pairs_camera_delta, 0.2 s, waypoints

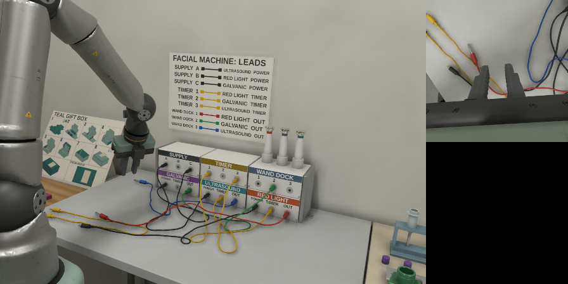R -251 83 1053, -28 78 56, 82 -11 57, 23. Base. Camera 509, 4 -97 -25

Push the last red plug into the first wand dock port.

position x=-43 y=+31 z=+2 rotation rx=-0.6 ry=-7.7 rz=-2.3
